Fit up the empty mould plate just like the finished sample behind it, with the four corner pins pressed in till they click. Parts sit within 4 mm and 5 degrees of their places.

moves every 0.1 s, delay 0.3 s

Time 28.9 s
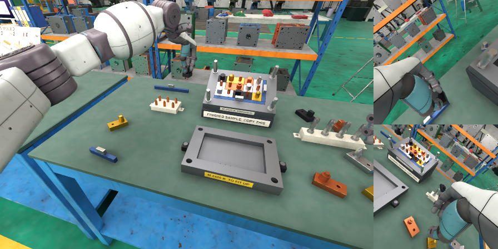C538 R604561311500600500511500599034t521531653i534585654m509586655e665539194 L503567448500600499447499415011t522462653i534430654m508431654e418535339

L510484450499521500500
L510489448498522500500
L510492447498523499500
L510495447498523499500e486506495
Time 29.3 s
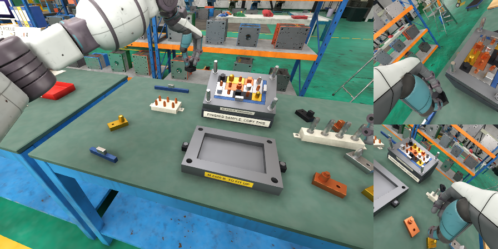C538 R604561311500600500511500599034t521531653i534585654m509586655e665539194 L506555429499600501426500433011t522462653i534430654m508431654e408531337

L510498447499522500500t500485496i497508497m500507497e487504495
L511499447499522500500e492506497
L510500447498523500500e493508497
L510501447498523500500e497508499
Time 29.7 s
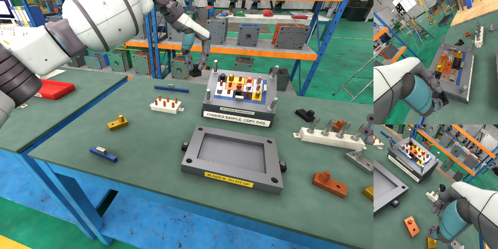C538 R604561311500600500511500599034t521531653i534585654m509586655e665539194 L511552406500600501408500460011t522462653i534430654m508431654e400534334

L510505448498523500500e498509499
L511508448498522500500e500510500
L510514450498521500500e501513500
L509521452499520500500e501516500
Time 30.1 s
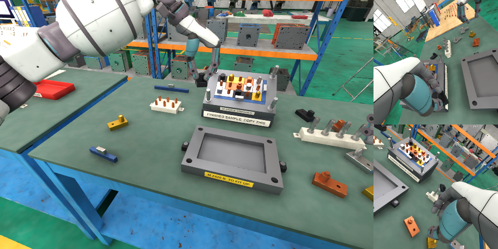C538 R604561311500600500511500599034t521531653i534585654m509586655e665539194 L515552383500600501400500493011t521462653i533429655m508431654e396536333

L508530460499518500500e500518499
L506540469498514500500e499522498
L504545481498508500500e498523497
L502546492499504500500e496522496
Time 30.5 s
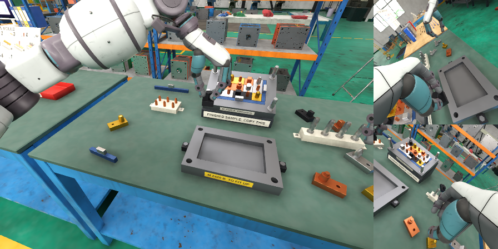C538 R604561311500600500511500599034t521531653i534585654m509586655e665539194 L519559362500600501403500523011t521462653i533429655m508431654e396542332

L501536498e496517496
L500525499e497511497
L500511499
hold
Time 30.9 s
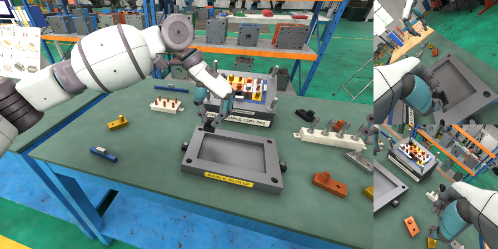C538 R604561311500600500511500599034t521531653i534585654m509586655e665539194 L520578355500600500406500534011t521462653i533429655m508431654e395551331

hold
L500499500
L500500500
L501502501499499500500
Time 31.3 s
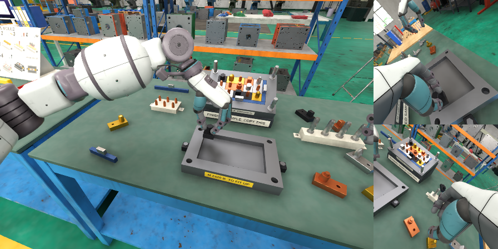C538 R604561311500600500511500599034t521531653i534585654m509586655e665539194 L520583355500600500406500534011t521462653i533429655m508431654e394554330

L502503501497499500500
L503504501497499500500
L503504501498498500500
L502506500
L500508499499500500500t499485496
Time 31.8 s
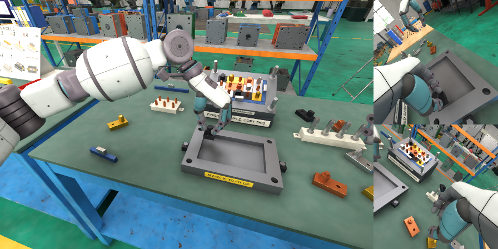C538 R604561311500600500511500599034t521531653i534585654m509586655e665539194 L521584355500600497406501533011t521462653i533429655m508431654e394554330

L500510499
L500510501
L499506503
L498501504
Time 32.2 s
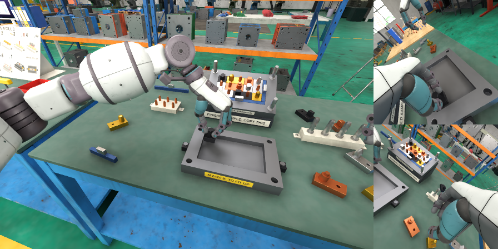C538 R604561311500600500511500599034t521531653i534585654m509586655e665539194 L521587355500600495405501532011t521462653i533429655m508430654e395556330

L497499504
L497499504
L499501502
L500502501
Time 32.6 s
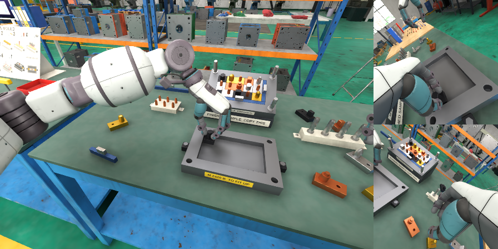C538 R604561311500600500511500599034t522531653i534585654m509586655e665539194 L521590357500600495405502532011t521462653i533429655m508430654e395558330

hold
hold
R505494500500496500500 Lt500493498i499505498m500504498
R511489500500490500500 Lt500501500i500501500m500501500
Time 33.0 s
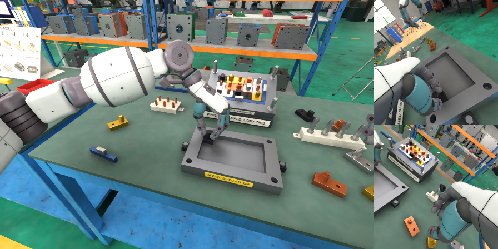C538 R604561311500600500511500599034t521531653i534585654m509586655e665540194 L521590357500600495405502532011t521462653i533429655m508430655e395558330

R520492500500482500500 L500500501i500499500m500499500
R528497500500476500500
R533499500500473500500 Lt500501500i499499500m500499500
R534500500500471501500 L500500500m500499500
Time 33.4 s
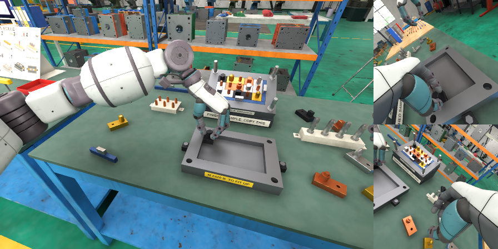C538 R607558311500600500500500600034t522531653i534585654m509586655e665539192 L521590357500600495405502532013t521463653i534428655m509430655e395558330

R533501500500470501500 L500499500t500505500i499496500m500494500
R533501500500471500500 L500497500t500501500i500497499m500495499
R534501500500471500500 L500489500t500503500i500493499m500493500
R534502500499470500500e501504520 L497480501t500505500i501492500m500492500e500488502
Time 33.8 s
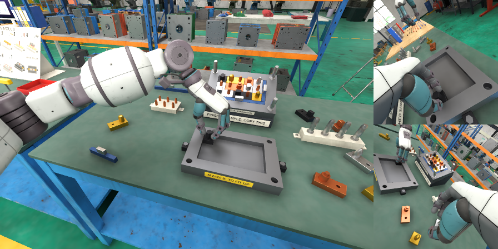C538 R621558310500600500460500592034t521531653i534585654m509586655e665539185 L521590357500600496405502532016t521464653i533426655m509428655e395558330

R533503500499470500500e500504525 L486472505500504500500t500506500i501492500m500491500e496484501
R533506500499471499500 L472471510500509500500t500504500
R532510500499471499500 L460480514500512500500t501500500
R532516501498470499500 L452492516500514500500
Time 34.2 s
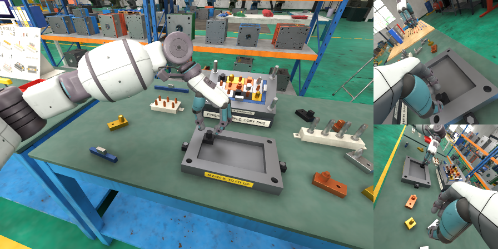C538 R635558310499600501424499565034t521531653i534585654m509586655e665540189 L519584358500600496405501533030t521469653i533418655m509419655e395556330

R532526501498471499500 L448498518500516501500e484497492
R529535501498473499500 L448500518500516501500t500499500e486496493
R523542500499480498500 L449500518501516501500e488495494
R514543500499487498500 L449501517501516501500e489496494
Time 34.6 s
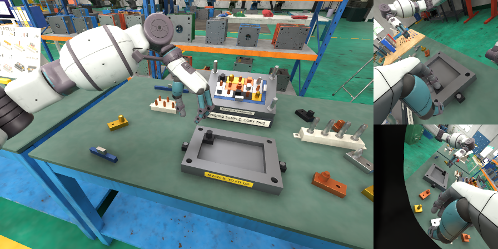C538 R649563310499600502404498527034t521531653i534585654m509586655e665544201 L502577364500600496413502550035t521470653i534414654m509414654e389552328

R507536499498493498500 L448500518500516501500e491496495
R502525500499497499500 L448500518500516501500e493497496
R500513500 L448501518500516501500e494496497
R500504500500500499500 L449501518501516501500e492489496
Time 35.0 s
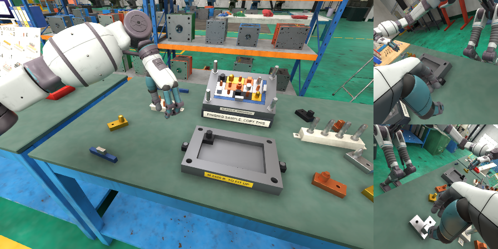C538 R658581311499600501400499501034t521531653i534585654m509586655e663549209 L480577372500600498427501569035t522469653i534414654m509414654e383551325

R500500499 L449501517501516501500e490477496
L449503517501516501500e490470496
L453510516500515501500e492471496
L459517514500512501500e493476495
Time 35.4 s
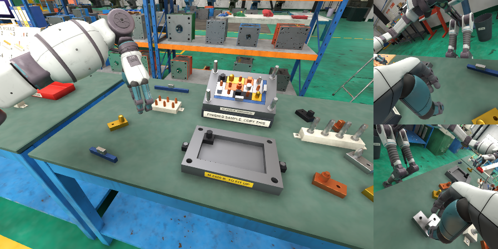C538 R658586310500600500400500499034t521531653i534585654m509586655e663551209 L458577379501600499445501584034t521469653i534414654m509414654e379549323

L473521510501508501500e495485496
L487519505501504501500e499494500
L496512501
L500504500
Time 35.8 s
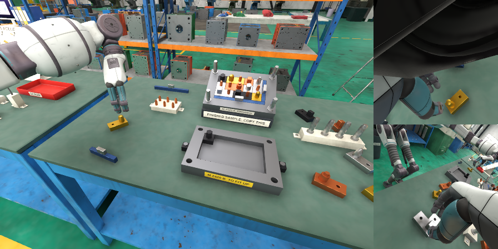C538 R658586310500600500400500499034t521531653i534585654m509586655e663551209 L439582386501600499463501593034t522469653i534414654m509414654e375538321

L500501500
hold
hold
hold
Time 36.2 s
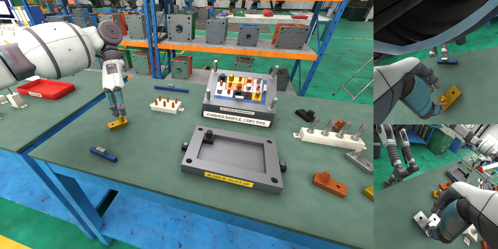C538 R658585310500600500400500499034t521531653i534585654m509586655e663551209 L437585386500600499465501594034t521469653i534414654m509414654e374536320

hold
hold
R500500500500501500500
hold
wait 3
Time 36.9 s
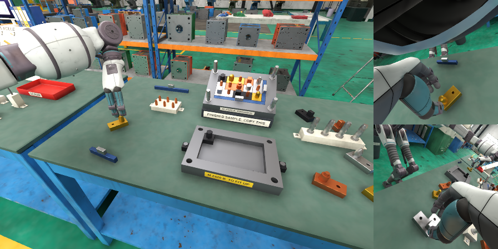C538 R658585310500600500400500500034t521531653i534585654m509586655e663551209 L437586386500600499465500594034t521469653i534414654m509414654e374536320

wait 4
Re501495500
Re502488499
Re502485498
Re502484498
R500500500e501487497
Re501487499
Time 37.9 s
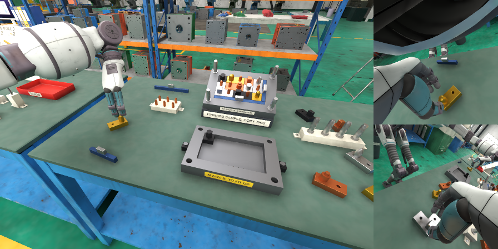C538 R658585310500600500400500500034t521531653i534585654m509586655e664548209 L437585386500600499465500594034t521469653i534414654m509414654e374536320

Re501485499
Re501485499
Re500488498
Re500487498
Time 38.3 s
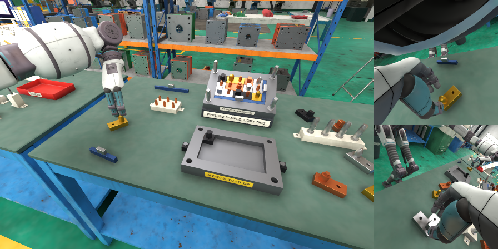C538 R658586310500600500400500500034t521531653i534585654m509586655e664542208 L437586386500600499465500594034t521469653i534414654m509414654e374536320

Re500486499
Re500487499
Re500486500
Re500487501
